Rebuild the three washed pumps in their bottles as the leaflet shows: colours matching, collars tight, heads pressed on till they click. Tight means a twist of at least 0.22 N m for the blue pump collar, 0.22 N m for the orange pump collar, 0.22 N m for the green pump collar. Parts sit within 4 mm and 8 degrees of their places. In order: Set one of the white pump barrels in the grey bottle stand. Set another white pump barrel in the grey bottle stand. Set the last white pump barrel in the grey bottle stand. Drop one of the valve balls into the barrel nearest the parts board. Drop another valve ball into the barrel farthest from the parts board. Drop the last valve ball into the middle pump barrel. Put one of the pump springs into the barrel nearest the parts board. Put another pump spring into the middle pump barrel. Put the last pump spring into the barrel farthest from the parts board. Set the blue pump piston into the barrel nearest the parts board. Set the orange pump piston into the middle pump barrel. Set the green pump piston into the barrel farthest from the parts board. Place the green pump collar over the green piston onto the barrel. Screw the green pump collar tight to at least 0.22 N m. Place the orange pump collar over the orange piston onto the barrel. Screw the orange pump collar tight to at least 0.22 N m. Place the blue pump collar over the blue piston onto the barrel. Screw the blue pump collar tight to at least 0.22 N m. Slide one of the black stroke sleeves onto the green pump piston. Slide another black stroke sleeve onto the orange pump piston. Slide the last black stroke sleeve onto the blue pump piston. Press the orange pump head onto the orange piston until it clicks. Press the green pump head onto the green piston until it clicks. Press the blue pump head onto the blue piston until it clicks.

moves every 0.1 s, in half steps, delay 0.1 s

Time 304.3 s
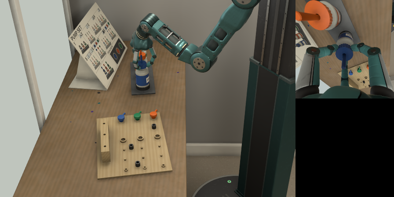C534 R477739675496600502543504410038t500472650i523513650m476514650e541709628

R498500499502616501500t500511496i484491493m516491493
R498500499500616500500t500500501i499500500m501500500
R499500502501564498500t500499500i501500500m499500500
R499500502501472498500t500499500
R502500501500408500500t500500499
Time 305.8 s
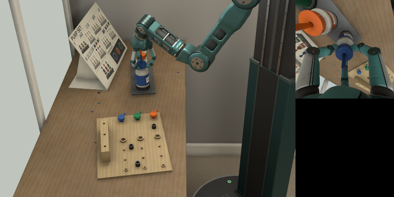C534 R477739675496600503522504402038t500472651i523513650m476514651e539708628

R500500500501618498500t500501500i499500500m501500500
R500500500500566500500t500499500i501500500m499500500
R500500500500470500500t500499500
R502500501500406500500
R503500502500386500500
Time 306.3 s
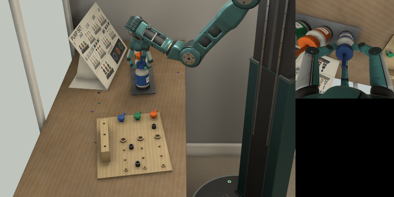C534 R477739674498600504483504402043t500469651i525515651m475515651e530703629

R502500501500384500500
R502500501499384502500
R499500502500410503500t500504499i495497499m506497498
R499500502500454503500t500517494i480488491m521488490
R500500500500484503500t500528487i467481479m534480479
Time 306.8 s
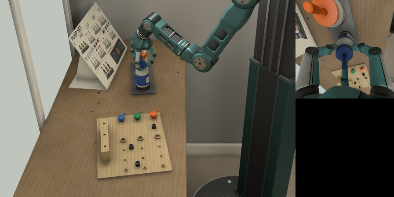C534 R477739675496600501569504428042t500470651i524514651m475515651e542709629

Rt500529486i466480477m535480477
Rt500525488i470483481m532482481
Rt500522490i474485485m528484484
Rt500520492i476486487m526485487
R498498499500526500500t500517493i479488489m523487489
R498498499500574500500i480488490m522487489
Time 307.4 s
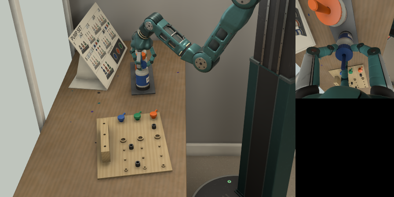C534 R477739675495600501570504429039t500471651i523513650m475514651e543710629

R498500499500606500500t500516494i481489491m521488490
R498500499500616500500t500515494i482489491
R498498499501618498500t500508497i490494496m511494496
R497498500501616498500t500501500i499500500m501500500
Rt500499500i501500500m499500500
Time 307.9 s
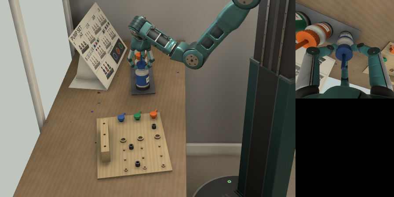C534 R477739674498600505467504406041t500471651i524514651m475514651e529702629

R499500502500472500500t500499500i501500500m499501500
R500500500500406500500
R504500501500386500500
R503500502500386500500i498499499
R500502503500386500500i498499499
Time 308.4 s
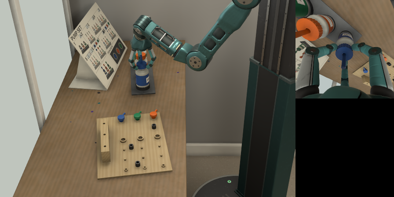C534 R477739674496600503526504404044t500469651i525515651m474515651e536707628

R499502502502410501500t500503499i496498499m504497499
R499500502502454501500t500515495i482490493m519489492
R500500500500512500500t500525489i469482482m531482482
R498500499498570499500t500526488i466481479m533481479
R498500499500606500500t500523490i471483483m529483483
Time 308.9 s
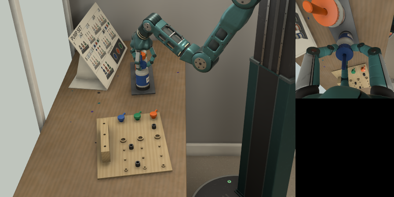C534 R477739675496600502560504420039t500472651i524514651m476514651e542709629

R498500499502618501500t500519492i474485486m525486486
R498498499500618500500t500510496i486492494m513492494
R498498499500618500500t500501500i499500500m501500500
R500498500501564498500t500499500i501500500m499500500
R500500500501472498500t500499500i501500500m499501500
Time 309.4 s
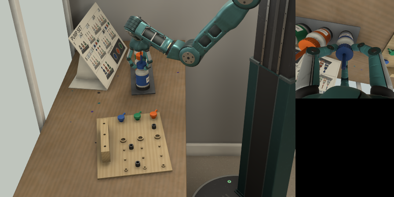C534 R477739675499600505461504408042t500470651i526515651m475514652e528701629

R501500498500408500500
R504500501500388500500
R503500502500384500500
R502502501500386500500
R499502502500412500500t500503500i496497499m505497499
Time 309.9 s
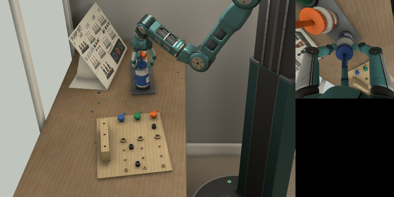C534 R477739675496600502556504417044t500469651i526515651m474515651e541709628

R499500502500454500500t500515495i481489492m520489492
R501500498500512500500t500525489i468482482m532481481
R501500498500570500500t500524488i467481480m532481480
R501500498500604500500t500519491i473484485m527484485
R501498498500616500500t500515494i477487489m523487489
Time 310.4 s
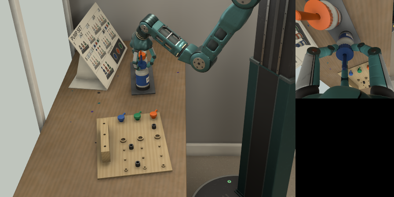C534 R477739675496600503533504406039t500473651i524514651m476514651e538708628

R500498497500618500500t500508497i488493495m512493495
R500498497501618498500t500501500i499500500m501500500
R498498499503566500500t500499500i501500500m499500500
R500500500501472498500t500499500i501501500
R501500498500408500500m499500500
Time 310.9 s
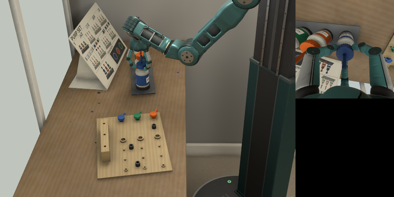C534 R477739675499600505473504404043t500470651i527515652m475515652e530703629

R503500500500386500500
R503500500500384500500
R502500501499386502500t500501499
R499500502499412502500t500499501i501500501
R500500500502454501500t500509498i488493496m513493495
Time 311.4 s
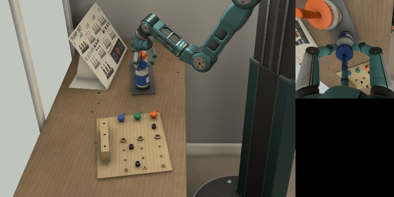C534 R477739675495600501567504426045t500470651i527515652m474515652e542709629

R501500498500512500500t500519493i475485488m526485487
R501500498500570500500t500526487i467481479m533481479
R500500500500606500500t500521491i473484485m527484485
R500500500500616500500t500516493i478487489m522487489
R500498500500618500500t500508497i489493495m511493495
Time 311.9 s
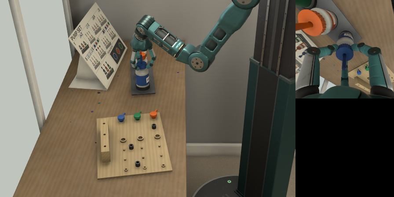C534 R477740675497600503511504401039t500472651i524514651m477514651e536706628

R498498499501616498500t500500501i499500500m501500500
R500498500501564498500t500499500i501500500m499500500
R500498500500470500500t500499500i501501500
R503500500500406500500m499500500
R503500500500388500500t500499500
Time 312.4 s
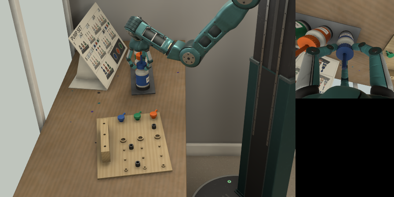C534 R477739675498600504494504400044t500470652i527515652m475515651e533705628

R502500501499386502500
R502500501499384502500t500500499m500500499
R499500502500408503500t500499501i501500501m500500501
R499500502500454503500t500510497i488493496m513493495
R500500500499512502500t500522492i474485487m527484487
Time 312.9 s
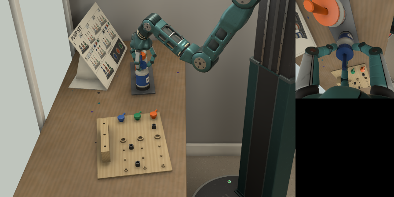C534 R477740675496600501571504430043t500470652i526515652m475515652e543709629

R501500498500570500500t500529486i464479477m536479476
R500500497500606500500t500523489i471483482m531482481
R498498499500616500500t500518492i477487488m524486487
R498498499501616498500t500509497i488493495m513493495
R498498499501618498500t500500501i499500500m501500500
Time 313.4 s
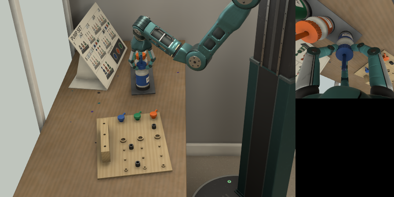C534 R477740675498600504489504401039t500472651i524514651m476514651e533705628

R498498499503566500500t500499500i501500500m499500500
R500498500500472500500t500499500i501501500
R500500500498406499500t500499499m499501499
R502500501500386500500
R502500501499386502500
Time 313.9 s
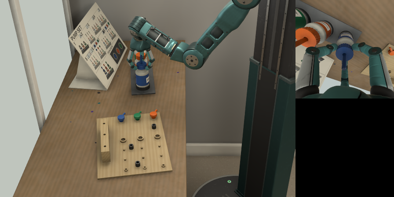C534 R477740675497600503516504401044t500469651i526515652m474515651e536707628

R502500501499386502500
R500500503502410501500t500498501i501500500m498501501
R499500502502454501500t500511497i485491494m514492495
R501502498500486500500t500524490i470483483m530483484
R501500498t500532483i461477472m539477473
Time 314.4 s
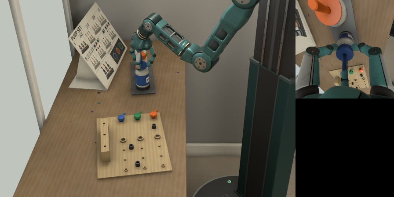C534 R477740675496600501572504430039t500472651i524514651m475514651e543710629

Rt500526486i466480477m534481478
R500498500499500502500t500522489i471483482m529483483
Rt500519492i474485486m525485487
Rt500517493i476486487m523487488
R498498499500526500500t500515494i478488489m521488489
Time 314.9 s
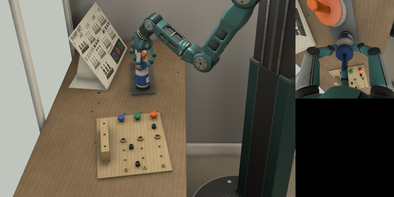C534 R477740675495600501572504430039t500472651i523513651m476514651e543710629

R500500497500574500500t500514494i480488490m520488490
R500500497501606498500t500514495m519489491
R498500499501614498500t500514495i481489491
R498500499501618498500t500507497i490494496m510494496
R498500499500618500500t500500499i499500500m501500500
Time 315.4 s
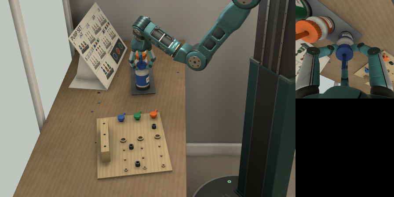C534 R477740675497600504501504400039t500472651i524514651m476514651e536707628

R497498500503566500500t500499500i501500500m499500500
R499500502501472498500t500499500m499501500
R500500500500408500500
R503500500500388500500
R503500502500386500500
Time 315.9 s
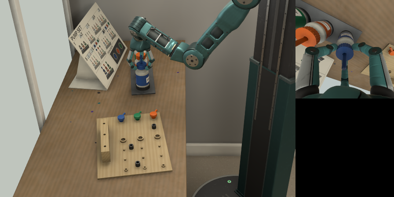C534 R477740674497600503516504401044t500469651i526515652m474515651e536707628

R500502503500386500500
R499502502500410500500t500502500i495497499m505497499
R499500502500454503500t500516495i479488490m521488491
R500500500499512502500t500527488i465480478m534480479
R500500500500570500500t500527486i463479475m535480476
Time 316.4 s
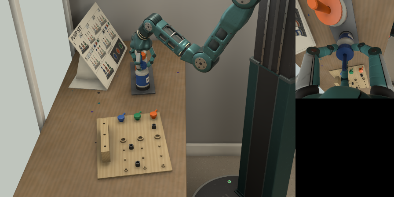C534 R477740675495600501566504425039t500472651i524514651m476514651e542709629

R498500499501606498500t500523489i469482481m530483482
R498500499500616500500t500518492i474485486m525485486
R498500499500618500500t500509496i486492494m513492494
R498498499501618498500t500501500i499500500m501500500
R498498499501566498500t500499500i501500500m499500500
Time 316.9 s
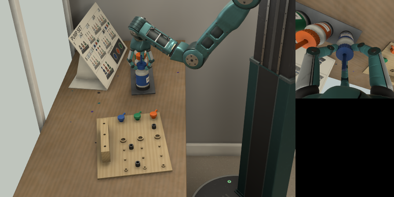C534 R477740675498600505467504406040t500471651i525514651m476514651e529702629

R500500500501472498500t500499500m499501500
R501500498498408499500
R503500500498388499500
R503500502499386502500
R502502501499384502500
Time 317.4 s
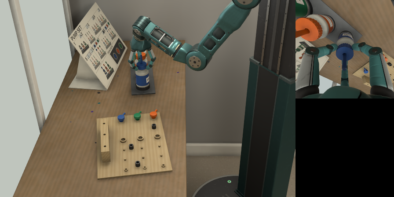C534 R477740675496600502536503407044t500470651i527515652m474515651e539708628

R500500503502410501500t500502500i495497499m504498499
R499500502502454501500t500515495i480488491m520489491
R501500498500512500500t500525489i467481480m533481481
R501500498500572500500t500526487i465480477m534480478
R498500499500606500500t500522490i470483482m529483483
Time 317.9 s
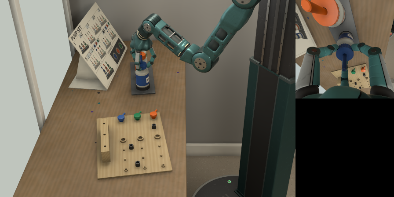C534 R477740675496600502552504415038t500473651i525514651m477513651e541709628

R498500499500616500500t500518492i474485486m524486487
R498500499500618500500t500509497i486492495m513493495
R498500499501618498500t500501500i499500500m501500500
R498498499501564498500t500499500i501500500m499500500
R500500500500472500500t500499500i501500500
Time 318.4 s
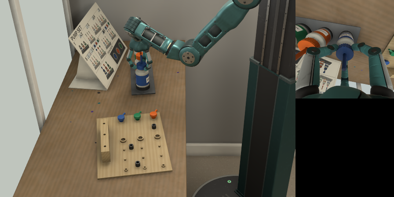C534 R477740675499600505461505408042t500471651i527515652m475514651e528701629

R501500498498408499500m500500499
R503500500500388500500
R503500500499384502500i499499499
R502500501499384502500t500501499
R500500503502410501500t500502500i495497499m503498500
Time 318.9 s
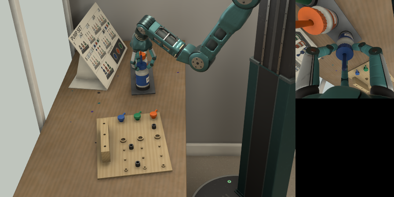C534 R477740675496600501556503417044t500470651i527515651m475515651e541709628

R499500502502456501500t500514496i482489493m517490494
R501502498500512500500t500524490i468482482m530482483
R501502498498570499500t500527486i465480477m534480478
R501502498498606499500t500522490i471483483m528484484
R498500499500618500500t500517493i476486488m523487488
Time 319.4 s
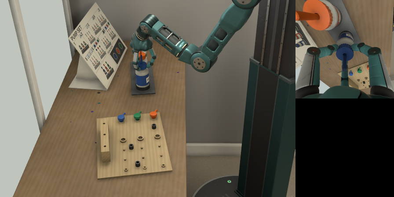C534 R477740675496600502533503406039t500473651i524514651m476514651e539708628

R498500499501618498500t500514494i480488490m519489490
R498500499501616498500t500512495i482490492m517490492
R498500499503590500500t500511496i484491493m515491493
R498500499501546498500m514492494
Rt500511496
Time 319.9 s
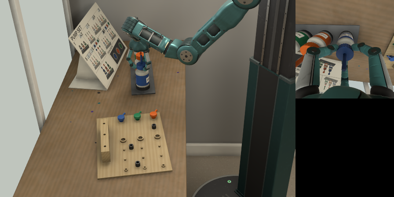C534 R477740675500600505450504413040t500472651i525514651m476514651e526700630

Rt500511496i485491494
hold
Rt500510496m513492494
Ri486491494
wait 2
R498500499500498500500t500505498i493495497m507496497
R498500499500496500500t500501500i499500500m501500500
R498500499500494500500t500499500i501500500m499500500
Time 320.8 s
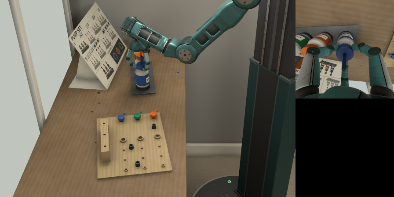C534 R477740675500600505450504413040t500471651i525514651m476514651e526700630

R498500499500486500500t500499500i501501500m499501500
R500502497500450500500t500499500
R501502498500410500500
R502500501500392500500
R502498501499390502500t500501499
